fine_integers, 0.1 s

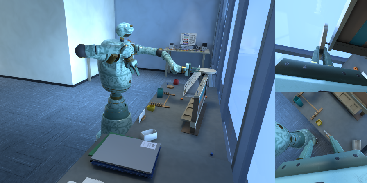R 326 -332 382, 25 40 -88, 84 -54 -1, 56. L 778 142 339, 99 15 1, 1 0 -100, 11. Base. Camera 786 -1632 744, -30 89 -35, 95 33 2
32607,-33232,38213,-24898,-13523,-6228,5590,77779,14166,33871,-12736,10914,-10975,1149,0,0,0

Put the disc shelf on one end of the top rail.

32568,-33212,38229,-24900,-13527,-6236,5590,77707,14084,33700,-12688,10866,-11003,0,-3,-12,4
